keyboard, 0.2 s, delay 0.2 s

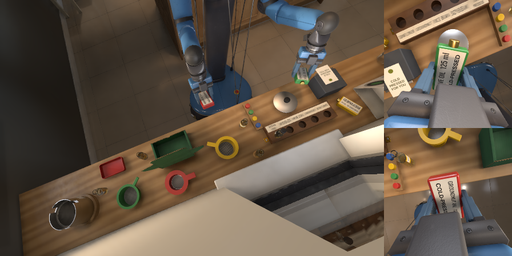R -16 776 376, 15 91 -39, -93 0 -36, 55. L 441 778 481, -3 93 -36, -98 5 20, 55. Base. Camera 1741, -10 95 28, 99 10 0

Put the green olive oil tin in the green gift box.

R> x17 L> a18 r1 s6 k1 q4 x18
